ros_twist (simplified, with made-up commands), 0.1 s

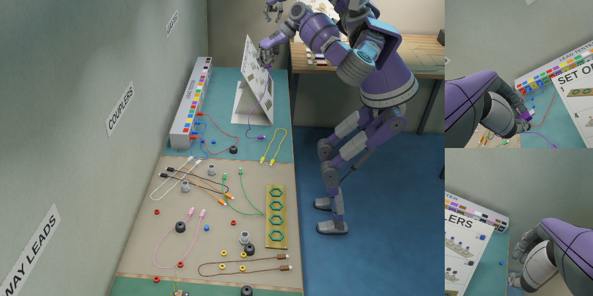R 431 -239 333, 1 0 -100, 94 -34 1, 23, tips 15 28 124, 24 65 125, 6 66 125, -10 40 66. L 453 282 332, 1 0 -100, -98 -21 -1, 8, tips 15 -36 124, 24 -60 125, 6 -59 126, -10 -43 56. Base. Camera 481 1663 966, 9 -79 -60, -99 -10 -1

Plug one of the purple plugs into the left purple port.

right_twist: {linear: {x: 0.000, y: 0.000, z: 0.000}, angular: {x: 0.00, y: 0.00, z: 0.00}}
right_gripper: {position: 0.023}
right_thumb: {thumb_x: 0.000, thumb_y: 0.000, thumb_z: 0.000}
right_index: {index_x: 0.000, index_y: 0.000, index_z: 0.000}
right_middle: {middle_x: 0.000, middle_y: 0.000, middle_z: 0.000}
right_ring: {ring_x: 0.000, ring_y: 0.000, ring_z: 0.000}
left_twist: {linear: {x: 0.003, y: 0.001, z: -0.119}, angular: {x: 0.01, y: 0.00, z: 0.74}}
left_gripper: {position: 0.000}
left_thumb: {thumb_x: 0.000, thumb_y: 0.000, thumb_z: 0.000}
left_index: {index_x: 0.000, index_y: 0.000, index_z: 0.000}
left_middle: {middle_x: 0.000, middle_y: 0.000, middle_z: 0.000}
left_ring: {ring_x: 0.000, ring_y: 0.000, ring_z: 0.000}
cmd_vel: {linear: {x: 0.000, y: 0.000}, angular: {z: 0.00}}
